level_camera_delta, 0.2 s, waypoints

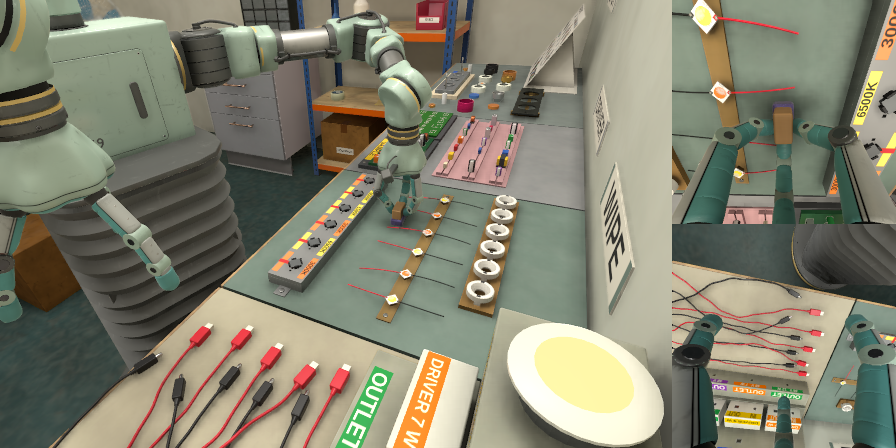R -261 247 309, 0 100 0, 73 0 69, 142, tips 0 -82 147, 71 41 147, -71 41 147. L 111 438 704, 0 100 0, -100 0 -8, 15, tips 0 17 146, 14 -10 146, -11 -6 145. Base. Camera 470, -3 56 83, 100 6 0

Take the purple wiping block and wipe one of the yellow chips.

R500500500500500500500 L500500500500500500485t500478488i476518482m519511487 B500500500
